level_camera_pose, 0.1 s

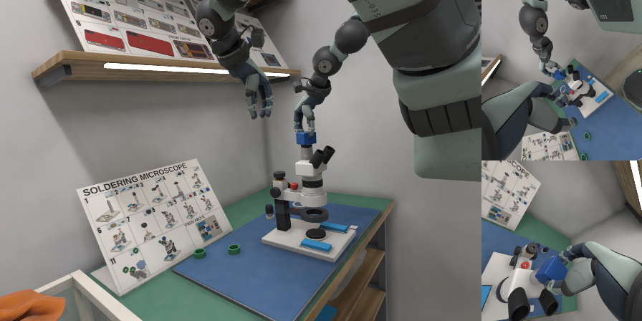R 177 78 771, -1 100 1, -31 -1 95, 37, tips 12 14 105, 20 63 105, 5 63 106, -9 36 47. L 41 6 593, 1 100 0, -59 1 -81, 30, tips 12 -18 105, 20 -60 105, 5 -61 105, -9 -34 55. Base. Camera 420, -2 18 98, 99 11 0
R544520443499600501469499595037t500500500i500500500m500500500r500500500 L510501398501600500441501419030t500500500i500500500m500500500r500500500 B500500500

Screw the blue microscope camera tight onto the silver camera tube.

R544520442499600501496499600022t501517497i499491499m500490498
